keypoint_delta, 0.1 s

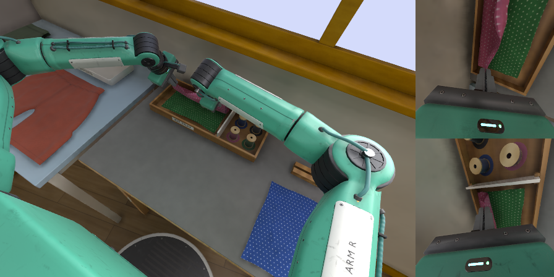R 73 510 506, 26 87 42, -45 50 -74, 2. L -103 513 609, 26 88 40, -47 48 -74, 2. Base. Camera 609, 5 83 56, 100 -6 0

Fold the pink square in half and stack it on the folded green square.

R492522485492509488495503494 L491522485491505488496503496 B500500500
